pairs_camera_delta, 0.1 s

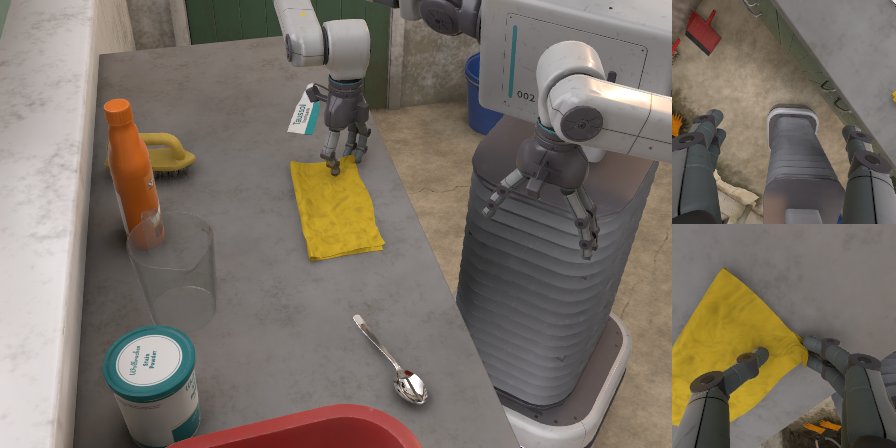R 14 -116 1405, -2 78 62, 56 -51 65, 38, tips 0 -26 146, 12 29 147, -12 31 147. L 286 4 1071, 1 76 65, -84 -35 42, 126, tips 0 75 146, 12 -74 147, -12 -74 147. Camera 843, -1 -76 -65

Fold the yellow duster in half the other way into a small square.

R: position x=-3 y=+4 z=-2 rotation rx=-0.3 ry=-0.1 rz=+0.2 grip=-9 thumb thumb_x=+0 thumb_y=+5 thumb_z=+0 index index_x=+0 index_y=-5 index_z=+0 middle middle_x=+0 middle_y=-5 middle_z=+0 | L: position x=+0 y=+0 z=+0 thumb thumb_x=+0 thumb_y=+0 thumb_z=+0
